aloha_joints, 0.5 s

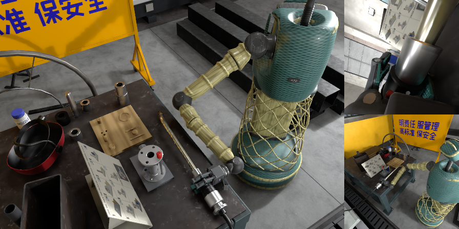R joints 48 50 110 102 -28 97 0, 836 -428 59, 68 -73 0, -9 -9 -99, 63. Torso joints 605. Base. Camera 1506 -307 1226, -68 -21 -71, -24 97 -6
[0.837, 0.871, 1.919, 1.786, -0.485, 1.690, 0.008, 0.56, 0.605, 0.000, 0.000, 0.000]

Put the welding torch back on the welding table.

[0.832, 0.872, 1.925, 1.812, -0.458, 1.701, 0.016, 0.70, 0.606, 0.000, 0.000, 0.000]
